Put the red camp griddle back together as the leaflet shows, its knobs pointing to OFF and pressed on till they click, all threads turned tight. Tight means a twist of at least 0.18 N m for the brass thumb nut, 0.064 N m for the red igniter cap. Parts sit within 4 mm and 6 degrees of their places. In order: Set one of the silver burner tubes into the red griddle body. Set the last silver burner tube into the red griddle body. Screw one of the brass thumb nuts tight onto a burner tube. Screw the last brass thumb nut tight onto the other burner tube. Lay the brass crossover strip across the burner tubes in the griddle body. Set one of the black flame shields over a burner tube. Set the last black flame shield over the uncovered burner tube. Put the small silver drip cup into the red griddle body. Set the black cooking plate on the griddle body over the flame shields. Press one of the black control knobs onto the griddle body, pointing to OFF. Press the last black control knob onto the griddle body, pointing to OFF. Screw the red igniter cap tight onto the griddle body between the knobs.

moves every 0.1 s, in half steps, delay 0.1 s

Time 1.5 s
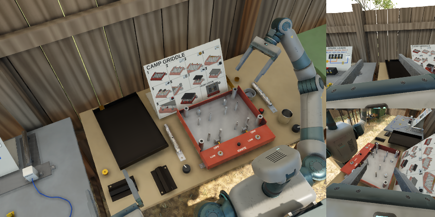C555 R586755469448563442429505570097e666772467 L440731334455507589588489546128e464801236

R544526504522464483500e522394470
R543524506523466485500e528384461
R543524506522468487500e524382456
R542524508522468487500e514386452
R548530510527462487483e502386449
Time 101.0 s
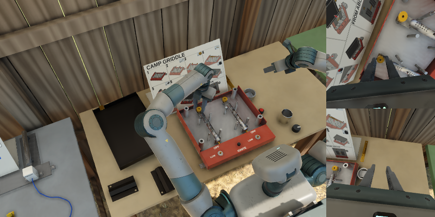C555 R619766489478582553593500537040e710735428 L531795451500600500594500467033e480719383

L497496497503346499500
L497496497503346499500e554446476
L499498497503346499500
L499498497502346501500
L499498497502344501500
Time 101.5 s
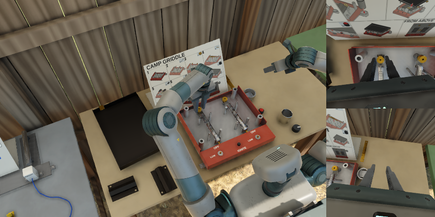C555 R619766489478582553593500537040e710735428 L531795451500600500572500570033e490708378

L498498499502344501500e576454482
L498502499503356499500e560468489
L499508497503378499500e526490499
L503514499501414498500e494510510
L507520498501450498500e482520519
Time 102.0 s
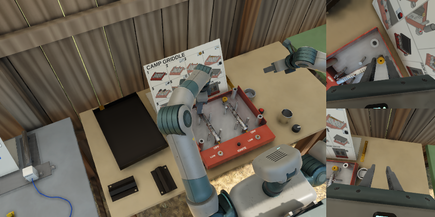C555 R618766489478582553593500538040e710735428 L529795450499600500479499598033e499702375

L510524502e482520519
hold
L501504496501500498487
hold
hold
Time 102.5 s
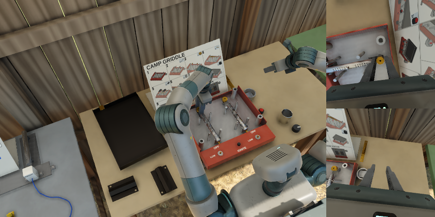C555 R619766490478582553593500537040e710735428 L531798451500600500465500594025e497704377

hold
hold
hold
L497498497499542502500e459530516
L495498496499584502500
L495498496499618502500
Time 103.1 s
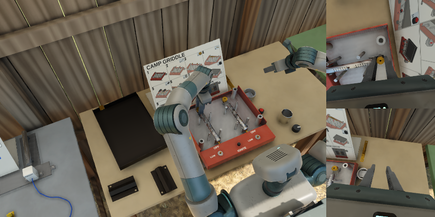C555 R619766489478582553593500537040e710735428 L531798451499600500475500597025e493707378

L495498496500630500500
L497498497498632499500
L496498499498634499500
L496498499498632499500
L498498499500632500500e463548524
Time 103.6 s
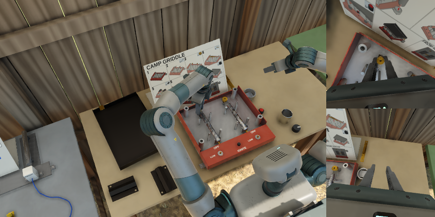C555 R619766489478582553593500537040e710735428 L531798451499600500561501579025e481718383

L498498499500632500500
L498498499500634500500
L498498499500634500500
L500498500500632500500e479546522
L500498500500632500500
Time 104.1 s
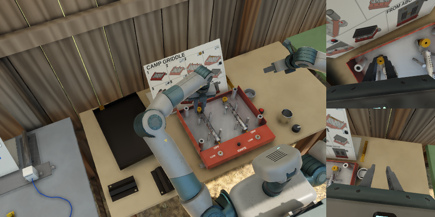C555 R619766489478582553593500537040e710735428 L530798451499600500600501496025e474727387

L500498500500632500500
L500498500500632500500e486538520
L503498499500634500500e491530518
L503498499497634501500
L500498496500462500500
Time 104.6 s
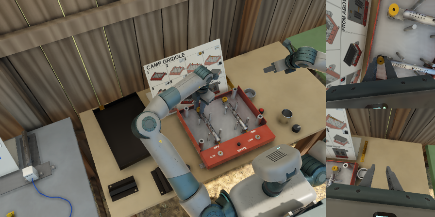C555 R619766489478582553593500537040e710735428 L530798451500600501557501418026e471734390

hold
hold
hold
hold
L499498497500506500500
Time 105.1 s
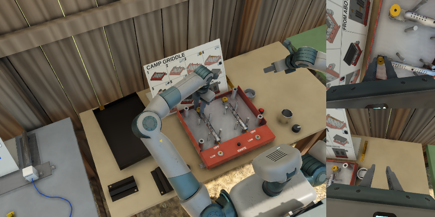C555 R619766489478582553593500537040e710735428 L530798451499600500575501434025e472732389

L499498497500518500500
L499498497500520500500
hold
hold
hold
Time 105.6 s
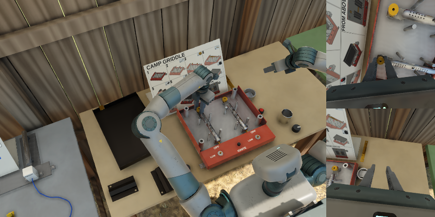C555 R619766489478582553593500537040e710735428 L530798451499600500570500429025e472732389

hold
L499498497500504500510
hold
L502498494500502500500
hold
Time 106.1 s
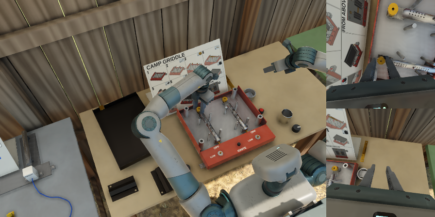C555 R619766490478582553593500537040e710735428 L530798451499600500569501428034e472733389

hold
hold
L505486493499492497500
L505474493499480497500
L507468494499452497500
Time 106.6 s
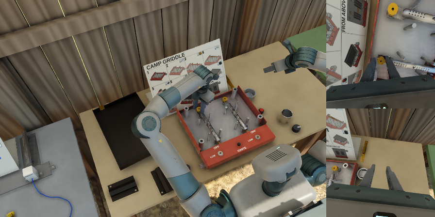C555 R619766490478582553593500537040e710735428 L530798451499600501569501428034e472732389

L507470492499422497500
L505480491499390497500
L505488493499370497500
L499496497498358499500e528458483
L498502499498356499500
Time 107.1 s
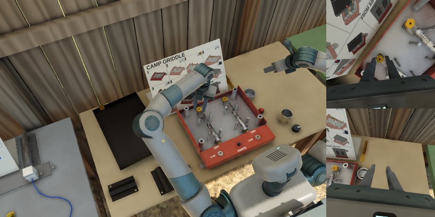C555 R619766489478582553593500537040e710735428 L531794450500600500599500486035e476725385

L499504497500360500500
L499510497500374500500
L497512497502412501500
L497514497
hold
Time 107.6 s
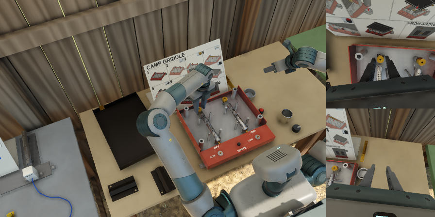C555 R619766489478582553593500537040e710735428 L531796450500600500575500566035e480718382

L499504497500496500485
hold
hold
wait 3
L499500497500524500500e498508506
L499500497500548500500
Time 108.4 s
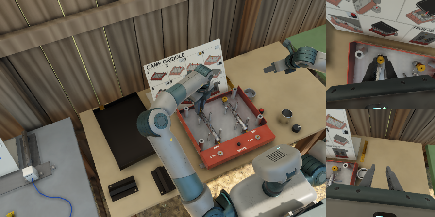C555 R619766489478582553593500537040e710735428 L531797450500600500572500569025e480718383

L499498497500500500500
hold
hold
hold
hold
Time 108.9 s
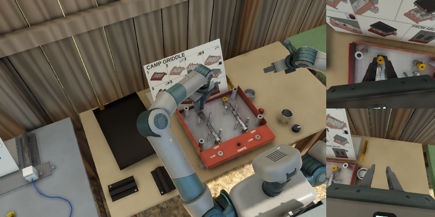C555 R619766489478582553593500537040e710735428 L531797451500600500574500568025e480718383

L499498497500502500500
L499498497500512500500
L499498497500522500500
L499498497500522500500
hold
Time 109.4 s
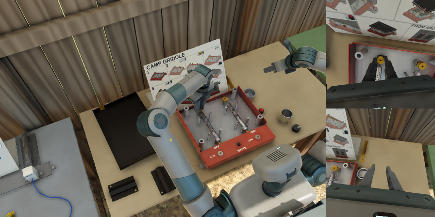C555 R619766489478582553593500537040e710735428 L531797450500600499577500564025e480719383

hold
hold
hold
L499498497500504500510
hold
hold
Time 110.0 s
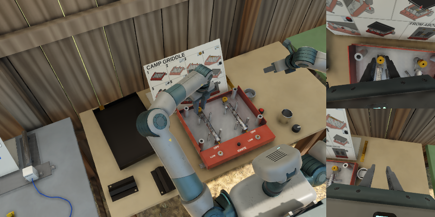C555 R619766489478582553593500537040e710735428 L531797450500600499580500560035e480719383

hold
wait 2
R490502503500494500500 L497488497502500501500
R482510508500488500500 L493476495504500501500
R464522520500472500500 L483454494507502505500
R445534530502456501508 L470436488510506506500
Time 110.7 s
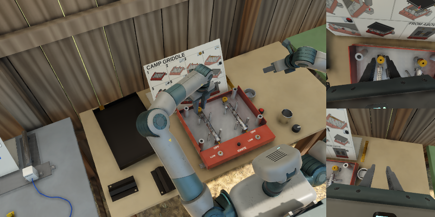C555 R617767490476582552591500541040e710737430 L530795450499600500580500560035e480718382

R427546540502434501500 L451420483515508510500
R413556548502416501511e476548555 L432410476521510512500
R405562551502404501500e462548565 L413412469522510515500
R403566552503398503512 L399418463524512516503
R403566551503396503500 L387430460526512516500
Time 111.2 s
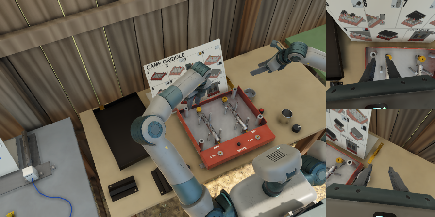C555 R601778499454582533558500581071e704745441 L518778446492599513584500555035e473711366

R405570551503396503506 L381442458526512516500e428500393
R408572548503398503500 L377452457527512515500e425512389
R414574544500402504500 L374460454527512515500e421524388
R427570538500414504500 L372468453527514515500e417540387
R438562532500430504500 L372476453527512515500e417552388
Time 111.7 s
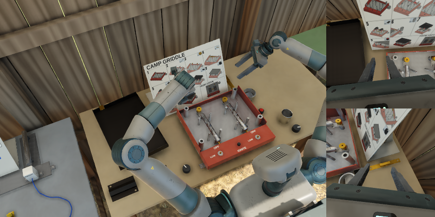C555 R583793510442581493490501599077e680757459 L494768438483593533588499547038e457714342

R457548522503452503500 L373484451527512515500e418566391
R473534513504472501500 L377488452525510512500
R487516506 L391496456520510510500e425590417
R495506502 L407500462516508508500e436588437
R497502501500498500500 L431506473510504506500
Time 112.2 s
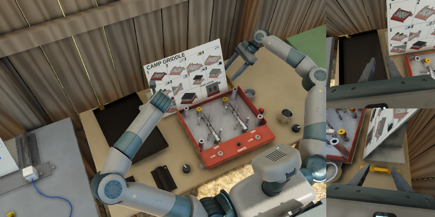C555 R575802514445581478462500593077e667762465 L469765428479584550592499539038e441730321

L453506482
L476504489
hold
hold
L501498498
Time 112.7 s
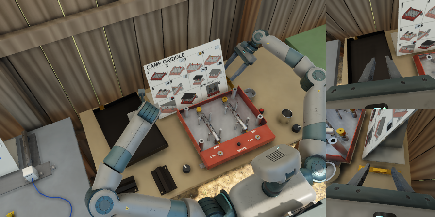C555 R575802514445581477462500592077e666762465 L461766425478582553593500538038e437736318

hold
hold
hold
hold
L504498500
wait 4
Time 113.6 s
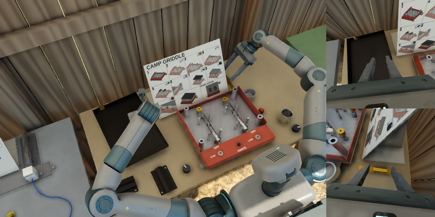C555 R575802514445581477462500592077e666762465 L461766426478582553592500538038e438735318

R499506497
R497514497503500499493
R495526496
R495530496502500501495
R497528497
R501522498
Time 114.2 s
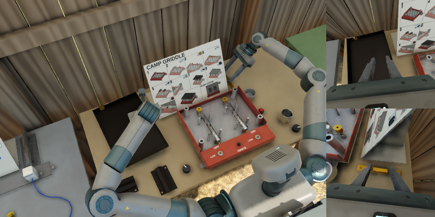C555 R574807514445581478462499592065e667764466 L461766426478582553592500538038e438735318

R501512498500500500500
hold
hold
R501500498500500500487
hold
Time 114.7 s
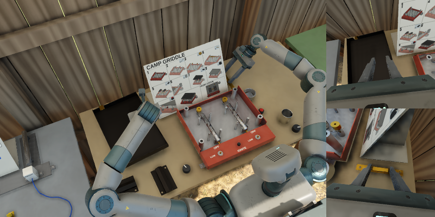C555 R574809514445581478462500592063e667765466 L461766426478582553592500538038e438735318

hold
R501498498
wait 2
R501488498
R503476497500502500500
R506450496500512500500
R509430493500524500500
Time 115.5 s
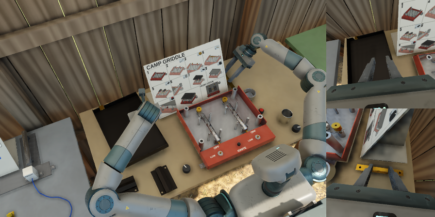C555 R574807514445581478462500593056e667765466 L461766426478582553592500538038e438735318

R519406490500540500500
R532394484500556500500e573432455
R548388476500574500500
R562394468500586500500
R574404458500594500500
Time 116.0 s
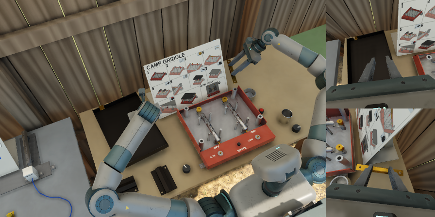C555 R581786511442581503504499600056e684750455 L461766426478582553592500538038e437735318

R585414451500596500500
R594424446498598499500
R602432441497598501500e571438412
R606442438497596501500
R608452437498590499500
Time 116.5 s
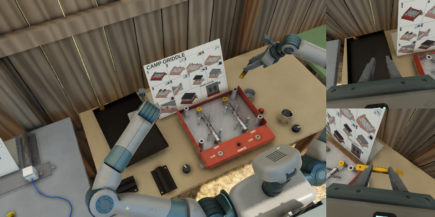C555 R600771500457581539567500574056e702737437 L461766426478582553592500538038e438735318

R600464440498578499500
R587476446498564499500
R565488459498544499500e519498477
R544496470498526499500e514510492
R525498484498512499500e506512502
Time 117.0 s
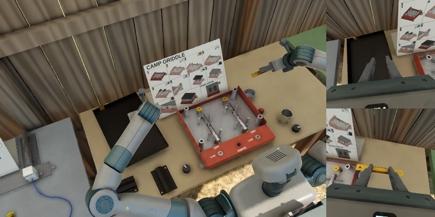C555 R617766490477581553592500540056e709734428 L461766426478582553592500538038e438735318

R512500492
hold
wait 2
R501496498
R501490498e497490503 L501492498e498494499
R501482498e497482503 L501482498e498484499
